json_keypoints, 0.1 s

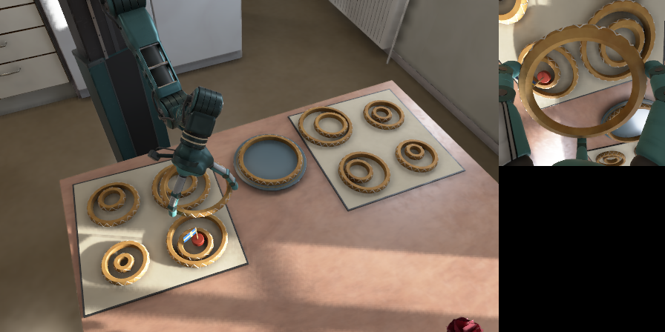R 548 -148 120, 0 -1 -100, -26 97 -1, 148, tips 0 -99 143, 86 50 142, -84 49 144. Base. Camera 1079 -464 948, -46 43 -78, 68 73 0
{"arm": {"points": [547.3, -147.2, 240.3, 569.6, -228.9, 120.9, 525.7, -67.0, 119.7], "thumb": [0.0, -98.6, 143.0], "index": [86.4, 49.9, 142.5], "middle": [-84.1, 48.5, 143.9]}, "base": [0.0, 0.0, 0.000]}

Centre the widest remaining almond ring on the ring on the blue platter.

{"arm": {"points": [549.1, -92.6, 231.2, 579.7, -170.6, 111.1, 517.8, -14.7, 111.3], "thumb": [0.0, -93.0, 145.8], "index": [77.6, 44.7, 147.5], "middle": [-72.6, 41.9, 149.6]}, "base": [0.1, 0.0, -0.001]}
